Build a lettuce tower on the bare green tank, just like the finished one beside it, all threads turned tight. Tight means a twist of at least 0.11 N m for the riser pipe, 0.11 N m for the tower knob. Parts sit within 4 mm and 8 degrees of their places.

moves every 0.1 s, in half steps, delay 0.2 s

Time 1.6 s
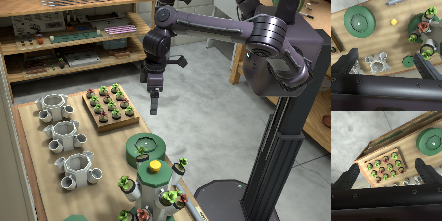C539 R511671595500600500508500400110e568598645 L503680484500600500509500400110e575601461

hold
hold
hold
B502498504
B509493516
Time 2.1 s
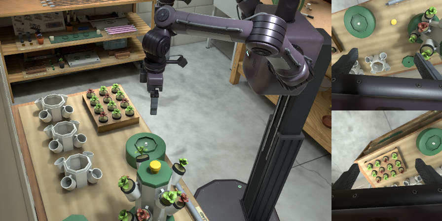C539 R511672595500600500508500400110e568598645 L503680484500600500509500400110e575601461

B518486533
B526480548
B532475558
B536473564
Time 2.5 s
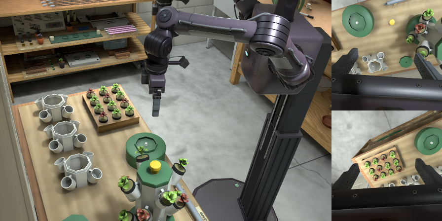C539 R504671590500600500515500401110e552598643 L504680478500600500515500401110e576601461

B537472566
B534474562
B529478553
B522484540
